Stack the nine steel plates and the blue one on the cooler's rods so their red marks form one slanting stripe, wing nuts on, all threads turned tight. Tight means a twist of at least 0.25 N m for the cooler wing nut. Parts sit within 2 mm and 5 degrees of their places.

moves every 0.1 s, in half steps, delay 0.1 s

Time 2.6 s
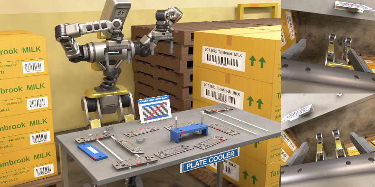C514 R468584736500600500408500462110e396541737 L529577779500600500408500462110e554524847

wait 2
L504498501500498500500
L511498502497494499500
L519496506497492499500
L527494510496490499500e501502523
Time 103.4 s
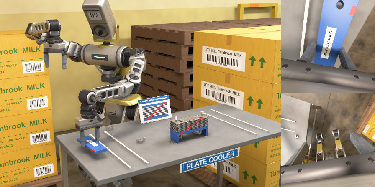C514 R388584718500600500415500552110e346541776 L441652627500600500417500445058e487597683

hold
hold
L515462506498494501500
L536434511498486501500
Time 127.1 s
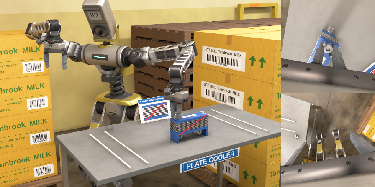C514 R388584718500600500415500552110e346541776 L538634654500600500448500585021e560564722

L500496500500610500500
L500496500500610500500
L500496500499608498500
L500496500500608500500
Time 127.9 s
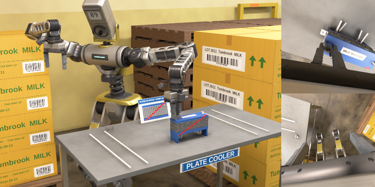C514 R388584718500600500415500552110e346541776 L538634654500600500589500545021e561566722

L500496500500602500500
L500496500500564500500
L500496500500522500534
hold
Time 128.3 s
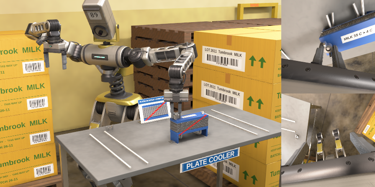C514 R388584718500600500415500552110e346541776 L538634654500600500599500488024e561566722

L500500500500500500500
hold
L500502500500492500500
L499500503500456500500
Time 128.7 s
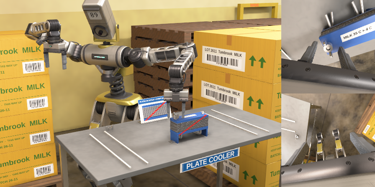C514 R388584718500600500415500552110e346541776 L538634654500600500599500488055e561566722

L499500503500418500500
L500500500500402500500
L500500500500398500500
L500500500500396500500
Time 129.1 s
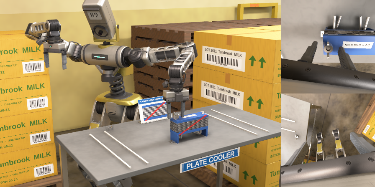C514 R388584718500600500415500552110e346541776 L538634654500600500588500547055e561565722

L500500500500398500500
L500500500500398500500
L500500500500398500500
L500500500500398500500
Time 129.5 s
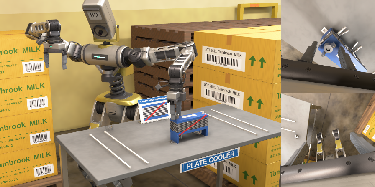C514 R388584718500600500415500552110e346541776 L538634654500600500530500595055e560565722

L500500500500398500500
L500500500500396500500
L500500500500396500500
L500500500500398500500
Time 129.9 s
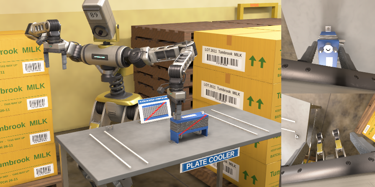C514 R388584718500600500415500552110e346541776 L538634654500600500454500589055e560564721

L500500500500398500500
L500500500500398500500
L500500500500398500500
L500500500500398500500e501500502
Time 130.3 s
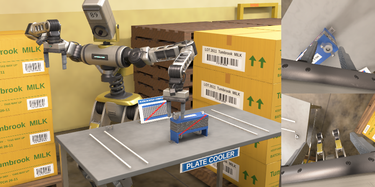C514 R388584718500600500415500552110e346541776 L538634654500600500405500531055e560563721

L500500500500398500500
L500500500500398500500
L500500500500396500500
L500500500498396501500
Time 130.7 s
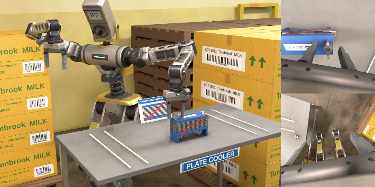C514 R388584718500600500415500552110e346541776 L538634654500600500411500455055e560563721

L500500500500406500500
L500500500500442500500
L500500500500480500500
hold
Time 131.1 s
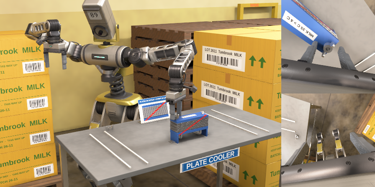C514 R388584718500600500415500552110e346541776 L538634654500600500448500415055e560562721

L500500500500500500500
hold
L500500500500500500460
L500500500500500500460
L500500500500500500467
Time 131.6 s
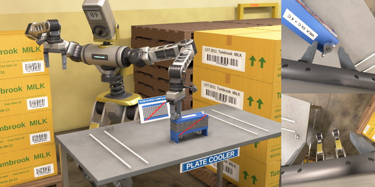C514 R388584718500600500415500552110e346541776 L538634654500600500448500414025e560562721

hold
L500500500500508500500
L500500500500544500500
L500500500500582500500
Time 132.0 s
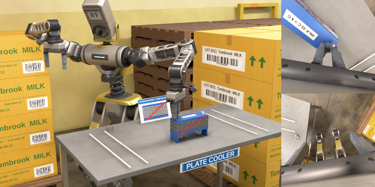C514 R388584718500600500415500552110e346541776 L538634654500600500443500418020e560562721

L500500500500598500500
L500500500500602500500
L500500500500604500500
L500500500500604500500
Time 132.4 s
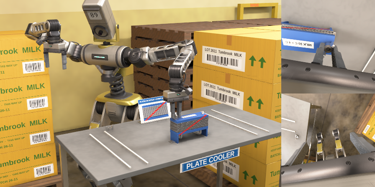C514 R388584718500600500415500552110e346541776 L538634654500600500402500478020e560563721

L500500500500602500500
L500500500500602500500
L500500500500604500500
L500500500500604500500
